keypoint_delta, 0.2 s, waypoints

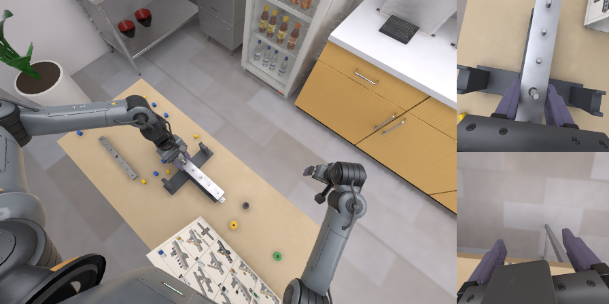R 351 723 172, 9 98 19, 90 0 -44, 94. L -178 741 240, 32 91 -28, -66 0 -75, 40. Base. Head 26 69. Camera 1686, 0 93 36, 100 0 0

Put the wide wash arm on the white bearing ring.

R500500500 L499523500508500508494500493 B500500500
